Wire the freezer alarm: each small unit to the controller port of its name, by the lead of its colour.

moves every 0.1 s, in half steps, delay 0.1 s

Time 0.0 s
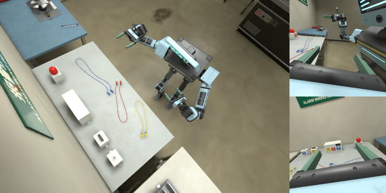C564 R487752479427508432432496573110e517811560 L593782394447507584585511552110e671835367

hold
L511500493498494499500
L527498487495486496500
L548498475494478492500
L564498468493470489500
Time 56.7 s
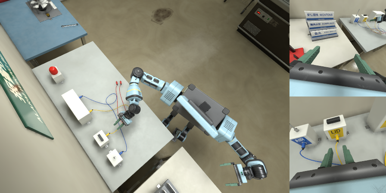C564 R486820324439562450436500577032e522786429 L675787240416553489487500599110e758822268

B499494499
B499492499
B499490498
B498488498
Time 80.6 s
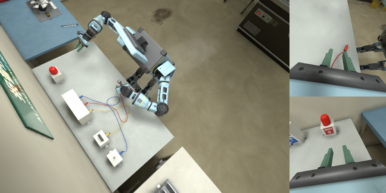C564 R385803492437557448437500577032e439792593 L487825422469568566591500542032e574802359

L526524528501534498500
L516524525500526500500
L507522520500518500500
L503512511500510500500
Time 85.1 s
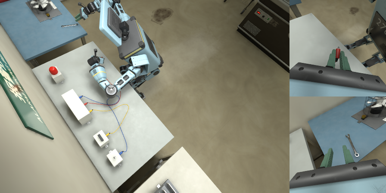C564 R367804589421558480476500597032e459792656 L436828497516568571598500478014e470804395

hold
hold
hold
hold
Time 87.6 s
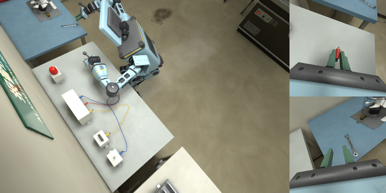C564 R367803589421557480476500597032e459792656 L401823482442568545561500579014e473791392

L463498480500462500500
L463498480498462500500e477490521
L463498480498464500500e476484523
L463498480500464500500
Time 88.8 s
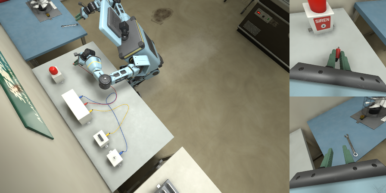C564 R367803589421558481476500597032e459792656 L378824468429569488483500599014e457787410

L466508474498464500500
L466510474498464500500
L464512474500464502500
L464516472500464502500
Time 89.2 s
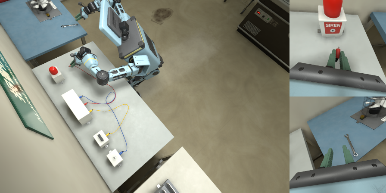C564 R367803589421558480476500597032e459792656 L370826462435569469457500590014e451788419

L466520470500468500500
L470518472500474500500
L475516476500482500500
L487510487500490500500
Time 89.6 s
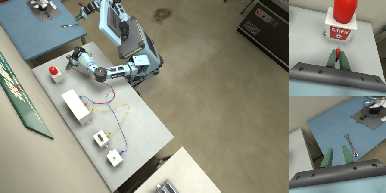C564 R367803589421558480476500597032e459792656 L363830456443569455438500578014e448791426

hold
hold
hold
hold
L487498489
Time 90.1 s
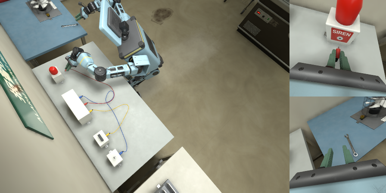C564 R367803589421557480476500597032e459792656 L362831455445569454436500577014e447791426

L477498480
L475500480
L481500485
L485498487
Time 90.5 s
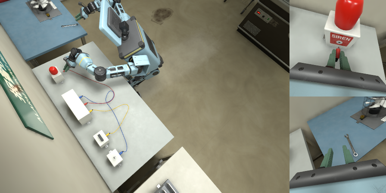C564 R367803589421557480476500597032e459792656 L358831451445569454436500577014e447792427

L487500489
L489502491
L489502491
L489500491
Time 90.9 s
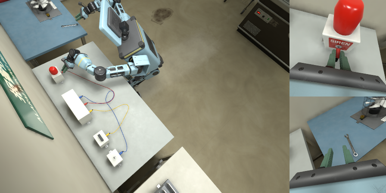C564 R367803589421557480476500597032e459792656 L356831449445569454436500577014e447792428

L485502489
L483502485
L481502485
hold
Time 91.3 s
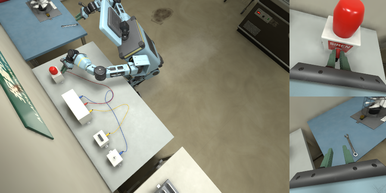C564 R367803589420557480476500597032e459792656 L354831448445570454436500577014e446792429

hold
L494500494
L500498498
L502498500
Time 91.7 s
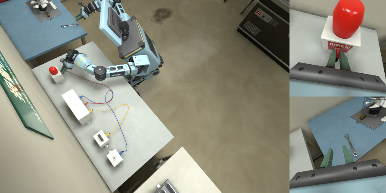C564 R367803589421557480476500597032e459792656 L354831448445570454436500577014e446792428

hold
hold
L500498500498498500518
hold
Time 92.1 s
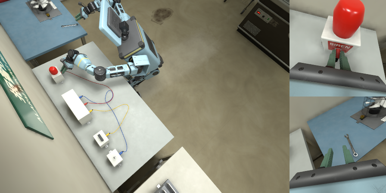C564 R367803589421557480476500597032e459792656 L354831448445569454436500577019e446792428

hold
hold
L502498502
L511482509
L523462520
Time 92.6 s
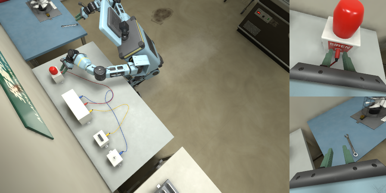C564 R367803589421557480476500597032e459792656 L355830448445569453435500576032e446791428

L538446533498500504500
L551442543498500506500e509460493
L561450550496502506500
L567462552494502506540
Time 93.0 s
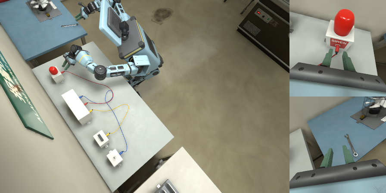C564 R367803589421557480476500597032e459792656 L364819456443567452436499577032e448784427

L567476552494500506540
L561482550496500506540
L549490541496500506535e501476512
L536496530e503464516
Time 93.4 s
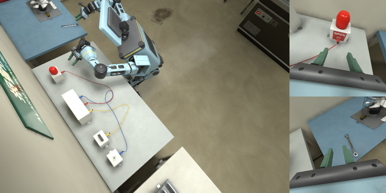C564 R367803589421557480476500597032e459792656 L377814467439562450437500577075e449780428

L519498515498500502500
hold
L500502500
hold
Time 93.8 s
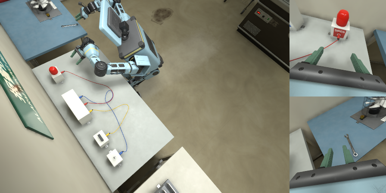C564 R367803589421557480476500597032e459792656 L381813470438560449437500577088e449777429

hold
hold
hold
hold
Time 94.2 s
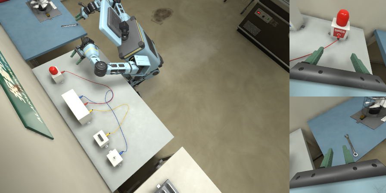C564 R367803589421557480476500597032e459792656 L381813470438560449437500577088e449777429

hold
hold
hold
hold
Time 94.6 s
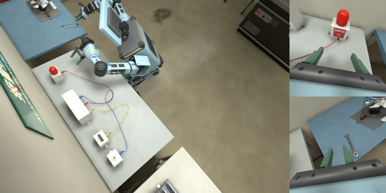C564 R367803589421557480476500597032e459792656 L381813470438560449437500577088e449777429

done
